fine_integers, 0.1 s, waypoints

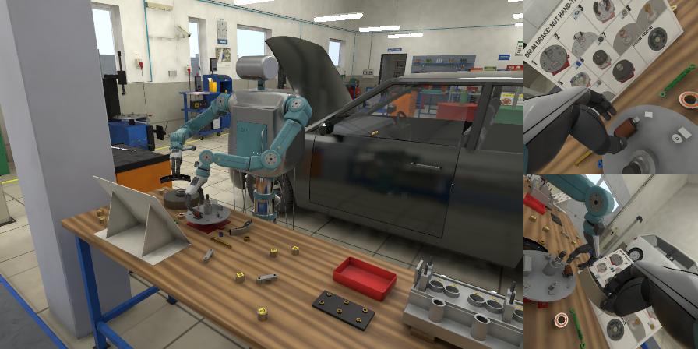R 450 -202 207, 27 24 -93, 70 62 36, 2, tips 15 39 125, 25 55 125, 5 56 126. L 507 -1 118, -21 0 -98, -98 0 21, 44, tips 15 -18 124, 24 -76 125, 6 -76 125. Base. Camera 1418 1070 715, -75 -58 -31, -61 79 1
44976,-20231,20740,12133,26873,5010,151,1492,3888,12471,2454,5523,12541,546,5555,12556,50663,-66,11844,21130,-21059,-2172,4360,1512,-1759,12406,2395,-7619,12502,624,-7618,12548,0,0,0

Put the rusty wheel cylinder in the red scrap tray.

44984,-20233,20881,12142,26908,4948,0,1691,5906,11691,2213,4627,12198,547,4653,12138,50383,-30,8644,20959,-21228,-2074,4071,1511,-2059,12406,2395,-7419,12502,624,-7318,12548,-10,-33,-3
